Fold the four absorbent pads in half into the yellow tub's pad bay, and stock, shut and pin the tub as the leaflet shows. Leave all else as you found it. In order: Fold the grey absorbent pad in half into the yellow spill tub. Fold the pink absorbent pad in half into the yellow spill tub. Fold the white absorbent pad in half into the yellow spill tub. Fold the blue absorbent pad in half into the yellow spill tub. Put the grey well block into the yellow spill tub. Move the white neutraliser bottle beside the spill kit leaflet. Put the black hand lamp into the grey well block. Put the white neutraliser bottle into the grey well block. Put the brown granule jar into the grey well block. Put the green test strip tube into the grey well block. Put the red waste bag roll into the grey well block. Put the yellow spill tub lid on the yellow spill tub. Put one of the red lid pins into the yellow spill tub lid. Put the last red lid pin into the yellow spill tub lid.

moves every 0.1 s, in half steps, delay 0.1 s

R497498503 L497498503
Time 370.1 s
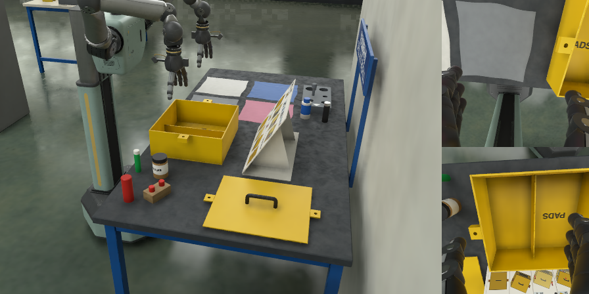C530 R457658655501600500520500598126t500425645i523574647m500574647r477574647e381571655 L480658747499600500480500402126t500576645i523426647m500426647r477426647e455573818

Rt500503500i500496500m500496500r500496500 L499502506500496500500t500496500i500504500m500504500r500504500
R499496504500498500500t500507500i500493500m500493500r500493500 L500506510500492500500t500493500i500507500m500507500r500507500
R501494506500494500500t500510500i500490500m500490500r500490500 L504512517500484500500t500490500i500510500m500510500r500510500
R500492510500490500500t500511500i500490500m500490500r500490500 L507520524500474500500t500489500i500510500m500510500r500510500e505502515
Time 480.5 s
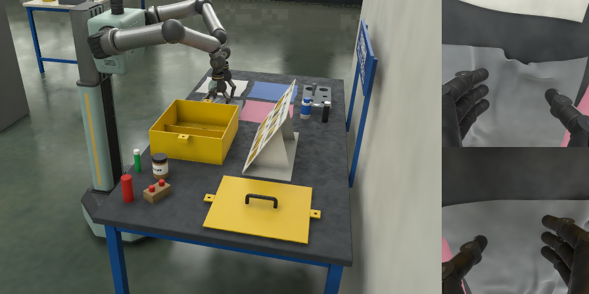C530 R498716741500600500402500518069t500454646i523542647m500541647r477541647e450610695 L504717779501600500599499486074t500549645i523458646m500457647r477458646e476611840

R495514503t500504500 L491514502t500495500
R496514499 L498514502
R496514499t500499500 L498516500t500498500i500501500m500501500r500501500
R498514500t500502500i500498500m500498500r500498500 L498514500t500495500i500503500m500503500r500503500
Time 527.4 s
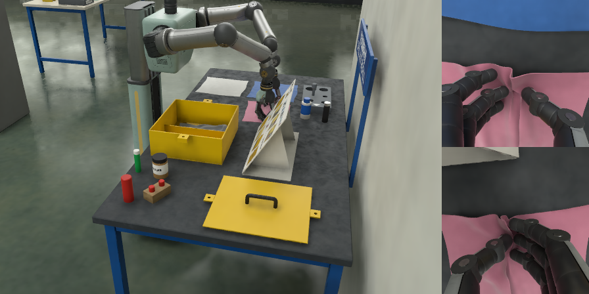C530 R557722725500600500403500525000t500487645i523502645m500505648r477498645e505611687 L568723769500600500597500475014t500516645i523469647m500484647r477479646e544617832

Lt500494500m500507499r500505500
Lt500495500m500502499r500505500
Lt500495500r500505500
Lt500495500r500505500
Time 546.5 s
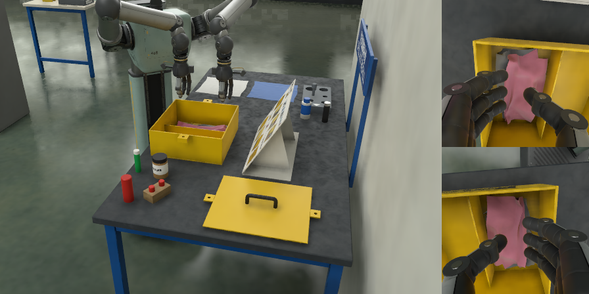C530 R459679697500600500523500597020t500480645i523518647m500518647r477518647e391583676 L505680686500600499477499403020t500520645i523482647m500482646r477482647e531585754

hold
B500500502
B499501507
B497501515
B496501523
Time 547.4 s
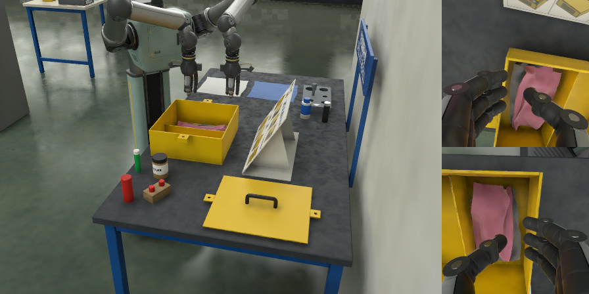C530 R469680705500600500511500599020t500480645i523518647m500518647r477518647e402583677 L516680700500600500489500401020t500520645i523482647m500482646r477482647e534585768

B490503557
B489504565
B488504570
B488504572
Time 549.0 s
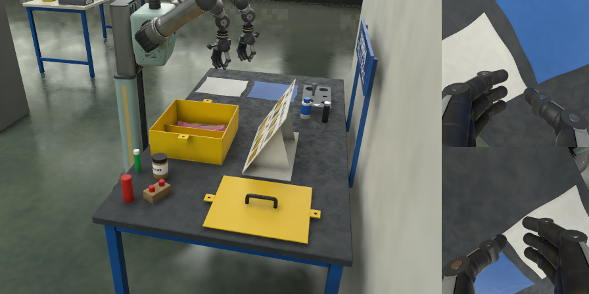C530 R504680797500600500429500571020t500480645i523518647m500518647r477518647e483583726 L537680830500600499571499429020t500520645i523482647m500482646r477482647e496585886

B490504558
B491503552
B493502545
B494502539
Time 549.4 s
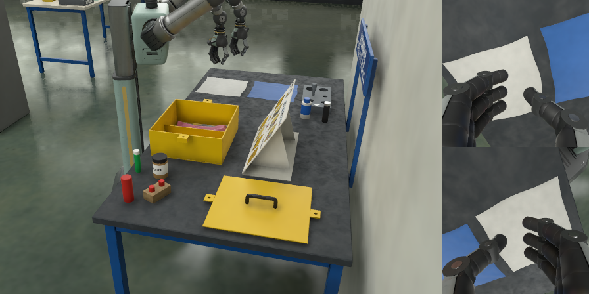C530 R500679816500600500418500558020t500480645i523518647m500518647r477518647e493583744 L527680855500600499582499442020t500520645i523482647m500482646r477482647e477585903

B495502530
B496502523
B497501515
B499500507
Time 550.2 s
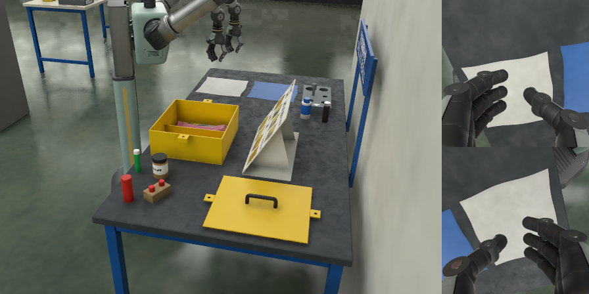C530 R497680826500600500413500550020t500480645i523518647m500518647r477518647e497583755 L521680867500600500587499450020t500520645i523482647m500482646r477482647e463585912

hold
R499510494500496500500t500497500i500503500m500503500r500503500 L495510497500496500500t500503500i500497500m500497500r500497500
R503528488500492500500t500494500i500507500m500507500r500507500 L491526494500492500500t500507500i500493500m500493500r500493500
R504550480500488500500t500491500i500510500m500510500r500510500 L486550489500488500500t500510500i500490500m500490500r500490500
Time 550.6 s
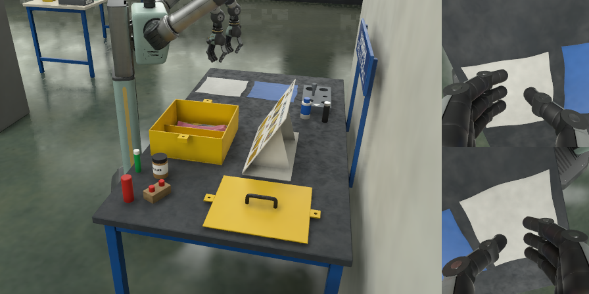C530 R497681825500600500412500548022t500479645i523519647m500519647r477519647e497583755 L520682866500600500588500452022t500521645i523481647m500481646r477481647e464585912

R506570473500482500500t500489500i500511500m500511500r500511500 L479568485500482500500t500512500i500489500m500489500r500489500
R507580469500478500500t500488500i500512500m500512500r500512500 L475578482500478500500t500512500i500488500m500488500r500488500
R508584467500478500500t500487500i500512500m500512500r500512500e523544491 L476582480500478500500t500512500i500488500m500488500r500488500
R507580471502480500500t500489500i500510500m500510500r500510500e520542494 L477580483500480498500t500510500i500490500m500490500r500490500
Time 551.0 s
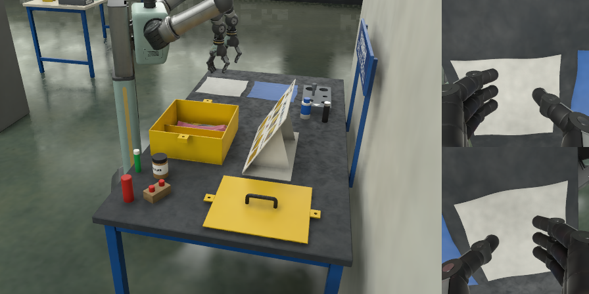C530 R499697819500600499407500536046t500468645i523532647m500532647r477532647e502591753 L516697863500600500594500465047t500533645i523468647m500468647r477468647e468593913

R506572475502482500500 L480574487500484498500i500494500r500494500
R502562482500488498500 L486562491498488500500
R500550492 L491552496
R498538498500498500500 L496542499500498500500
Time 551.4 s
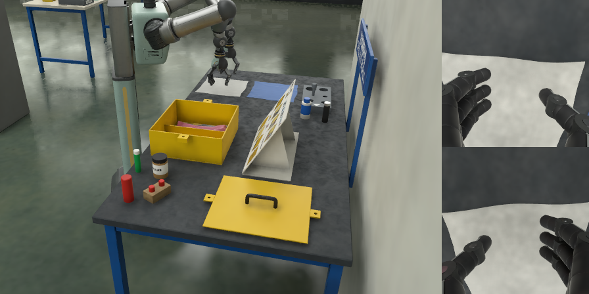C530 R501712815500600500403500525062t500459645i523540647m500540647r477540647e506600752 L513712861500600499597500475062t500541645i523461647m500460647r477461647e473603913

R498532500 L498536500t500501500e513518489
R498528500 L498528500
R496524499 L498524500
R496518499 L498518500
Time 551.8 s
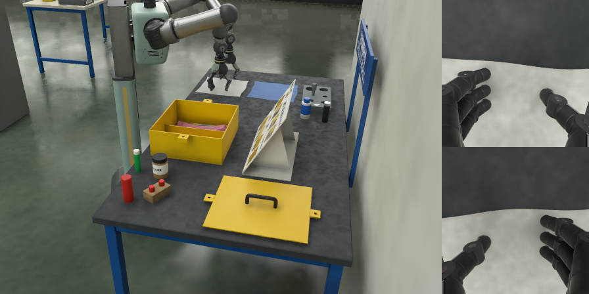C530 R501719815499600500403500525063t500459645i523540647m500540647r477540647e508605754 L513720861500600500597500475063t500541645i523460647m500460647r477460647e475607912

R498512500 L498514500
R498508500 L498508500
R498504500 L498504500
hold
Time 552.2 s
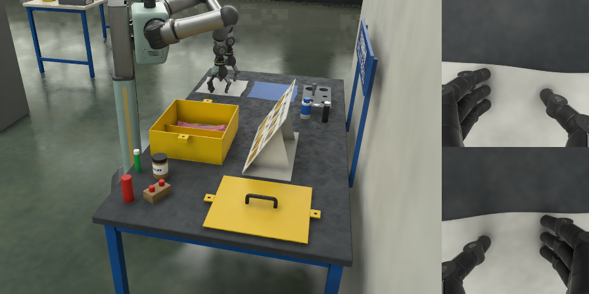C530 R501722815500600500403500525063t500459645i523540647m500540647r477540647e509608755 L513723861500600500597500475063t500541645i523460647m500460647r477460647e476609912

hold
Rt500504500i500496500m500496500r500496500 Lt500496500i500503500m500504500r500503500
Rt500505500i500495500m500495500r500495500 Lt500495500i500505500m500505500r500505500
Rt500505500i500495500m500495500 L498500500t500495500m500505500
Rt500505500i500495500m500495500r500495500 Lt500495500i500505500m500505500r500505500
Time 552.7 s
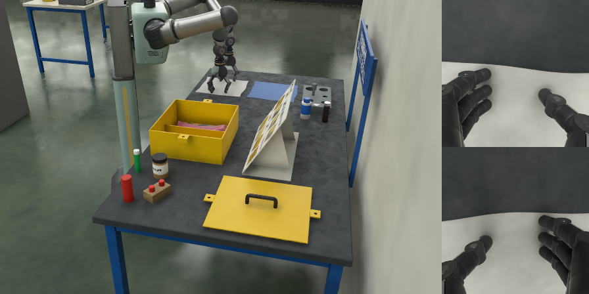C530 R501722815499600500403500525057t500462645i523537647m500537647r477538647e509608755 L513723861500600500597500475058t500538645i523462647m500463647r477462647e476609911

Rt500505500i500495500m500495500r500495500 Lt500495500i500505500m500505500r500505500
Rt500505500i500495500m500495500r500495500 Lt500495500i500505500m500505500r500505500
Rt500505500i500495500m500495500r500495500 Lt500495500i500505500m500505500r500505500
Rt500505500i500495500m500495500r500494500 Lt500495500i500505500m500505500r500505500
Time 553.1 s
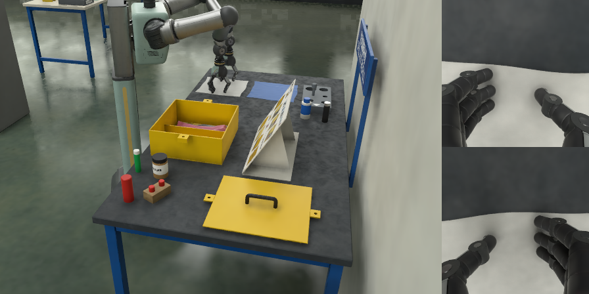C530 R501722815499600500403500525047t500467645i523532647m500531647r477535647e509608755 L513723861500600500597500475049t500534645i523463647m500467647r477466647e476609911

Rt500505500i500495500m500494500 Lt500495500i500505500m500505500r500505500
Rt500505500i500495500m500494500r500494500 Lt500495500i500505500m500505500r500505500
Rt500505500i500495500m500494500r500494500 Lt500495500i500505500m500505500r500505500
Rt500505500i500495500m500494500r500494500 Lt500495500i500505500m500506500r500506500
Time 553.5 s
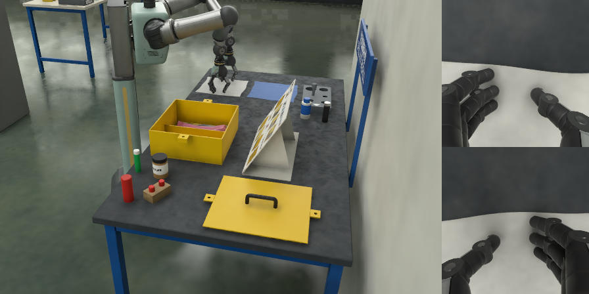C530 R501722815499600500403500525035t500472645i523526647m500525647r477531647e509608755 L513723861500600500597500475039t500528645i523465647m500472647r477470647e476609911

Rt500505500i500495500m500494500r500493499 Lt500495500i500505500m500506500r500506500
Rt500505500i500495500m500494500r500493499 Lt500495500i500505500m500506500r500506500
Rt500505500i500495500m500494500r500493499 Lt500495500i500506500m500506500r500506500
Rt500505500i500495500m500494500r500495500 Lt500495500i500506500m500502499r500506500
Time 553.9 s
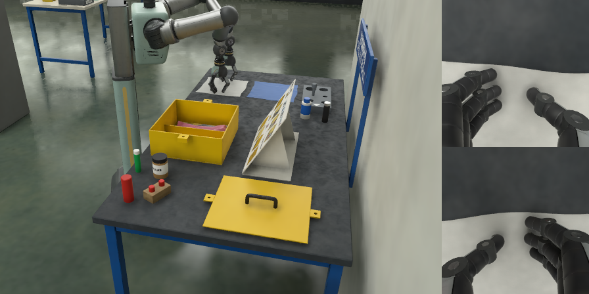C530 R501722815500600500403500525023t500477645i523520647m500518647r477525647e509608755 L513723861500600500597500475031t500523645i523469647m500474647r477476647e476609911

Rt500505500i500495500m500494500r500495500 Lt500495500i500506500r500506500
Rt500505500i500495500m500494500r500495500 Lt500495500i500506500r500506500
Rt500505500i500494500m500493499r500495500 Lt500495500r500506500
Rt500505500i500494500m500493499r500495500 Lt500495500i500506499r500507499
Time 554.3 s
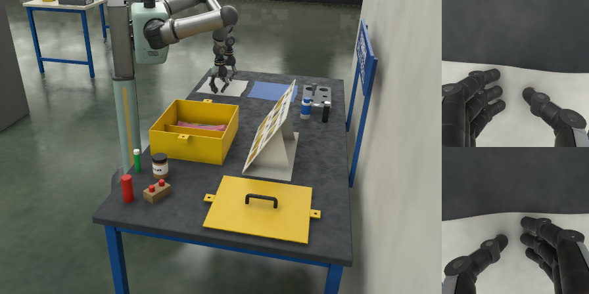C530 R501722815500600500403500525014t500482645i523515647m500514648r477519647e509608755 L513723861500600500597500475024t500518645i523473647m500476646r477481647e476609911

Rt500505500i500494500m500493499r500495500 Lt500495500i500507499r500504499
Rt500505500i500494500m500494500r500495500 Lt500495500r500502499
Rt500505500i500493499m500495500r500495500 Lt500495500i500505500
Rt500505500i500498499m500495500r500495500 Lt500495500i500505500
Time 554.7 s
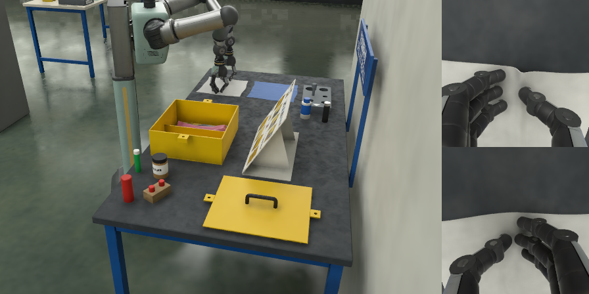C530 R501722815499600500403500525001t500487645i523511648m500506647r477514647e509608755 L513723861500600499597500475019t500513645i523479646m500476646r477483647e476609912

Rt500505500m500495500r500495500 Lt500495500i500505500
Rt500506500r500494500 Lt500495500i500505500
Rt500506499r500494500 Lt500495500i500506500
Rt500507499r500494500 Lt500494500
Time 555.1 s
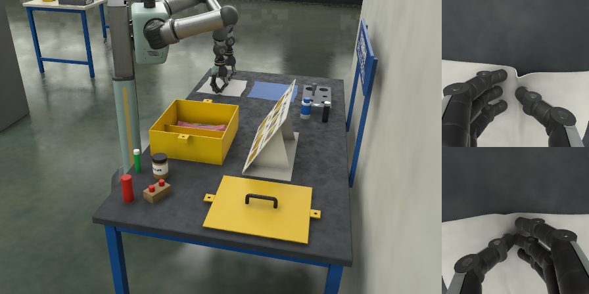C530 R501722815500600500403500525000t500490646i523509647m500503648r477508647e509608755 L513723861500600500597500476015t500508645i523481647m500476646r477483647e476609912

Rt500508499r500494500 Lt500494500i500502499
Rt500504498i500499500m500496498r500499499 Lt500496498i500504498m500502500r500503499
Rt500508496i500497499m500493497r500498498 Lt500494497i500507498m500505500r500505499
Rt500511494i500494498m500491496r500497498 Lt500493496i500507498m500506499r500506499
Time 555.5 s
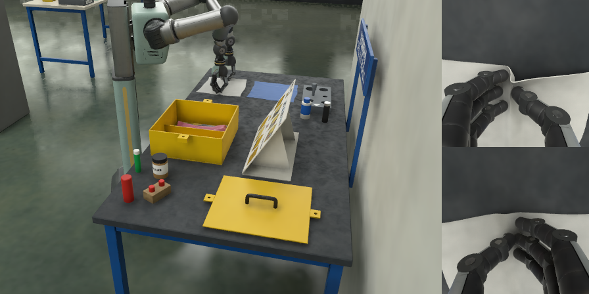C530 R501722815500600500403500525000t500491647i523509647m500505648r477503646e509607755 L513723860500600500597500475009t500503645i523483646m500477646r477485646e476609911

hold
Ri500497499
hold
Li500502500
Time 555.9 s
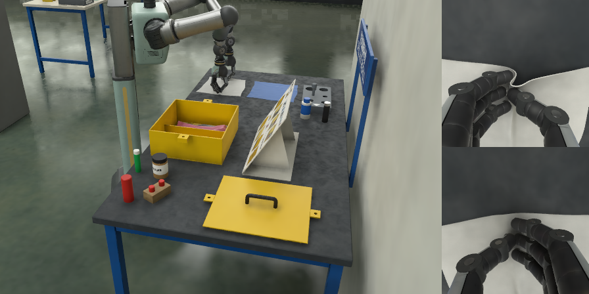C530 R501722815500600500403500525000t500492645i523504645m500505648r477500645e509608755 L513723861500600499597500475000t500499643i523489646m500481646r477489646e476610911

Rt500510496
hold
Lm500502500
Lr500502500
hold
Lt500497499
Lr500502499
Li500502500
hold
hold
Li500502499m500502499
hold
hold
Lr500502500
hold
hold
hold
Lr500502499
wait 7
L500500502
hold
hold
hold
R496498499t500506497i500503501m500495498r500503501
R496494499t500490500i500516503m500511500r500518503
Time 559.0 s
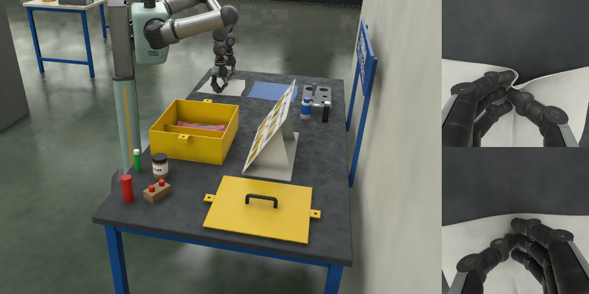C530 R501722815500600500403500525000t500492646i523504645m500505648r477500645e509608755 L513723861500600499597500475000t500498643i523490645m500481646r477490646e476610912

R498492500t500476500i500528502m500529500r500534502
R498492500t500471500i500532501m500532499r500536501 Lt500497499
R498494500t500472499m500524498
Rt500482499i500513499m500514498
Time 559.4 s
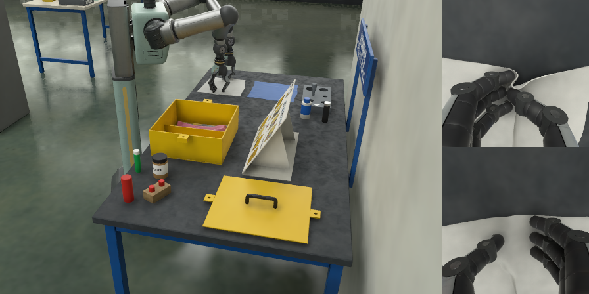C530 R501721815500600500403500525041t500472646i523531647m500531648r477531648e508607754 L513723861500600499597500475000t500498643i523490645m500481646r477491646e476610912

Lm500503500
R498498500
hold
hold
hold
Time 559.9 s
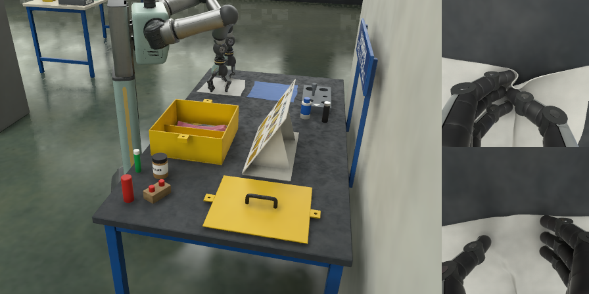C530 R501720815500600500403500525064t500458645i523540647m500540647r477540647e508607754 L513723861500600500597500475000t500498643i523491646m500481646r477491645e476610912

Lt500497498i500502500
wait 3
R498500500
R498502500 Lm500503499
R498504500
R498504500
R498504500
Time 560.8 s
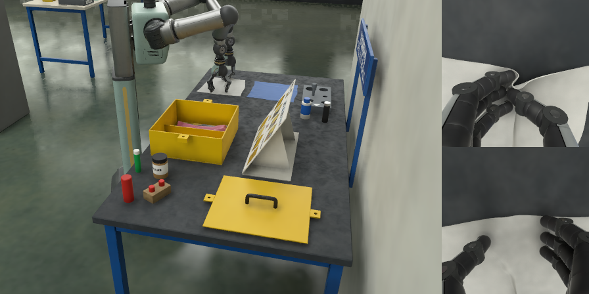C530 R501721815500600500403500525064t500458645i523540647m500540647r477540647e509607754 L513723861500600500597500475000t500498643i523491646m500481646r477491645e476610912

R498504500
hold
R500502500
hold
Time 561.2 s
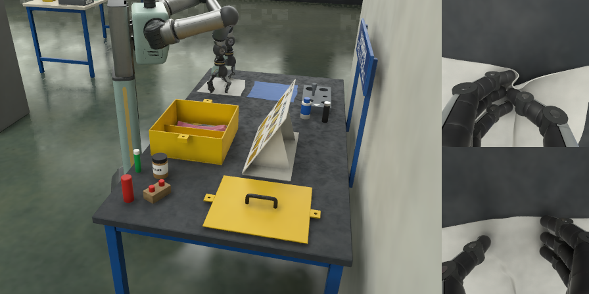C530 R501722815500600500403500525064t500458645i523540647m500540647r477540647e509608754 L513723861500600500597500475000t500498643i523491646m500481646r477491645e476610912

R498502500
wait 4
Rt500504500i500497500m500496500r500496500
Rt500505500i500495500m500495500r500495500
hold
Rt500505500i500495500m500495500r500495500
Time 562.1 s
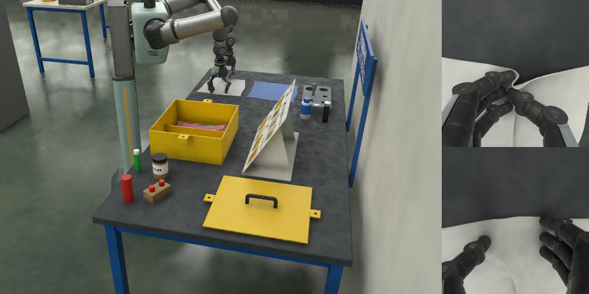C530 R501722815499600500403499525061t500460645i523538647m500538647r477539647e509608754 L513723861500600500597500475000t500498643i523491646m500481646r477491645e476610912

Rt500505500i500495500m500495500r500495500
Rt500505500i500495500m500495500
Rt500505500i500495500m500495500r500495500
Rt500505500i500495500m500494500r500495500
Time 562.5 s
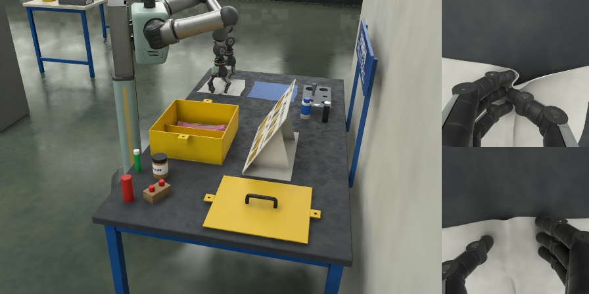C530 R501722815500600500403500525053t500463645i523533647m500534647r477537647e509608754 L513723861500600500597500475000t500498643i523491646m500481646r477491645e476610912

Rt500505500i500495500r500495500
Rt500506500i500495500m500494500r500494500
Ri500495500m500494500
Rt500506499i500495500m500494499r500494499
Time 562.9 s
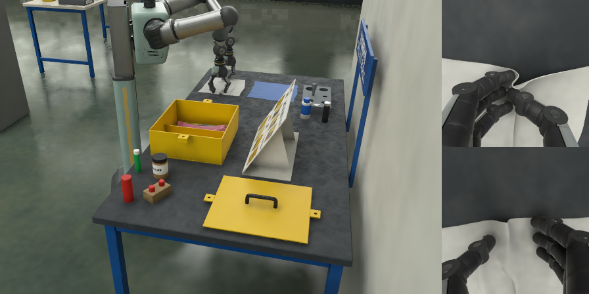C530 R501722815500600500403500525046t500465646i523527647m500530647r477535647e509608754 L513723861500600500597500475000t500498643i523491646m500481646r477491645e476610912

R498502500t500506499i500495500m500494499r500494499
Rt500506500i500495500m500494500r500494500
Rt500506500i500495500m500495500r500495500
Ri500495500m500495500r500495500
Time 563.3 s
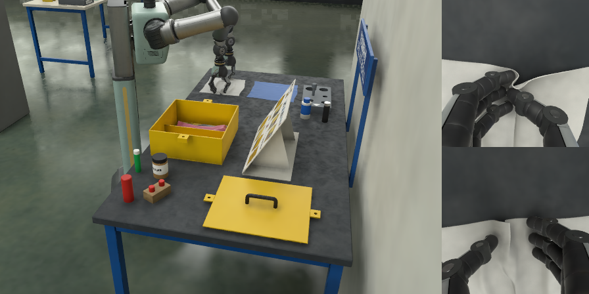C530 R501722815500600500403500525037t500469645i523523647m500524647r477528646e509608755 L513723861500600500597500475000t500498643i523491646m500481646r477491645e476610912

Rt500506500i500495500m500494500r500495500
Rt500503500i500495500m500494500r500495500
Rt500501499i500495500m500494500r500495500
Rt500501499i500494500m500493499r500495500
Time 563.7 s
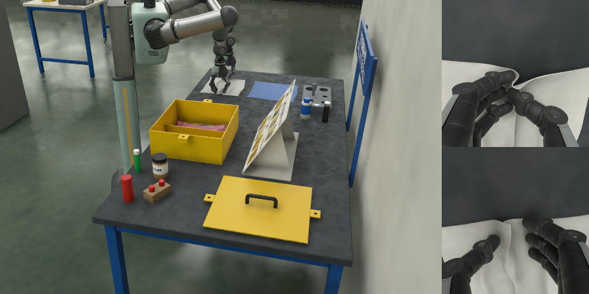C530 R501722815500600500403500525031t500471646i523517647m500520647r477523647e509608755 L513723861500600500597500475000t500498643i523491646m500481646r477491645e476610912

Ri500494500m500493499r500495500
Ri500494500m500493499r500495500
Ri500494500m500498500r500495500
Ri500494499m500499499r500495500
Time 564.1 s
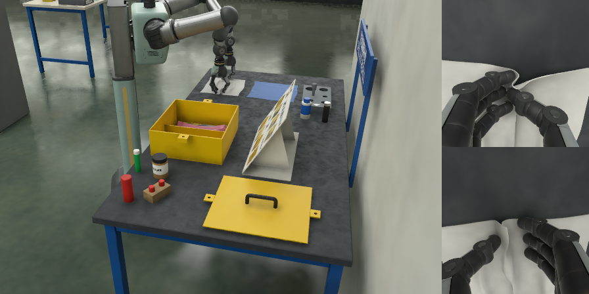C530 R501722815499600500403499525027t500472645i523511647m500517647r477517647e509608755 L513723861500600499597500475000t500498643i523491646m500481646r477491645e476610912

Ri500493499r500495500
Ri500498499r500495500
Rr500495500
Rr500494499
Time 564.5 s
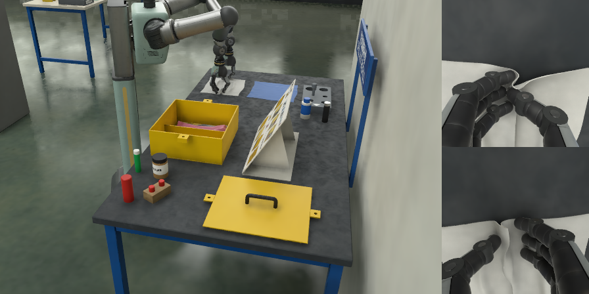C530 R501722815499600500403499525026t500472645i523508647m500516646r477513647e509608755 L513723861500600500597500475000t500498643i523491646m500481646r477491645e476610912

Rt500502499i500498499r500498499
Rt500505499i500496499m500498500r500497499
Rt500508498i500495498m500497499r500496498
Ri500496499
Ri500497499m500497499r500495498
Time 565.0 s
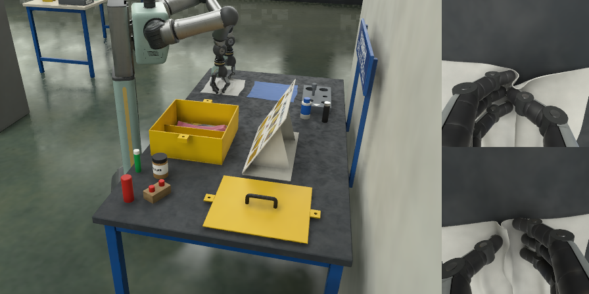C530 R501722815499600500403499525021t500476644i523505646m500515646r477512647e509608754 L513723861500600500597500475000t500498643i523491646m500481646r477491645e476610912

Rt500503500i500498500
Rt500503500i500498500m500497500r500497500
hold
Rt500502500i500498500m500498500r500498500
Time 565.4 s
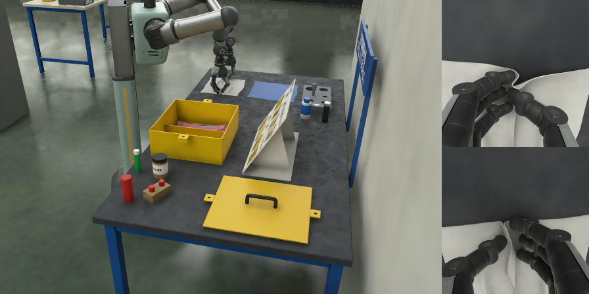C530 R501723815500600500403500525012t500481643i523502645m500511645r477507645e509608755 L513723861500600500597500475000t500498643i523491646m500481646r477491645e476610912

Rt500503500i500498500m500498500r500497500
Ri500497500m500498500
Rm500498500r500497500
Rt500503500i500497500m500497500
Rr500497500
Rt500503499i500498499m500497499r500497499
Rt500503499r500497499
Rr500497499
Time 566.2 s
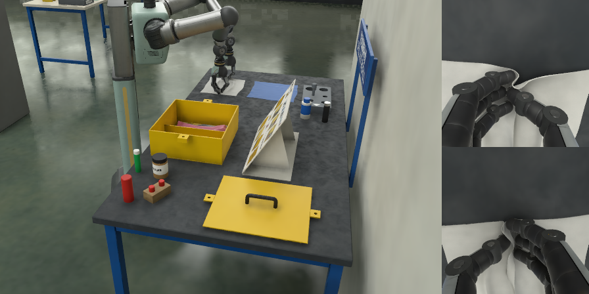C530 R501722815500600500403500525004t500485643i523497645m500507645r477503646e509608755 L513723861500600500597500475000t500498643i523491646m500481646r477491645e476610912

Ri500499500m500498500
hold
hold
Rr500499500
hold
Rt500502500
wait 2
Rm500498500r500499500
Rt500502499
hold
Rt500503499
Rm500498499
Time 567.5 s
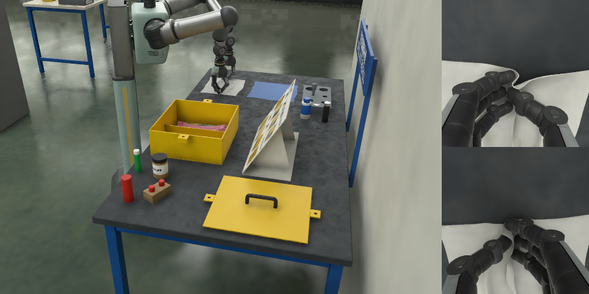C530 R501722815500600500403500525001t500486643i523496645m500505646r477499645e509608755 L513723861500600500597500475000t500498643i523491646m500481646r477491645e476610912

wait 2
R498496500 L498496500
R498494500e497492503 L498494500
R498490500 L498490500
R498486500 L498486500
R498484500r500499500 L498482500
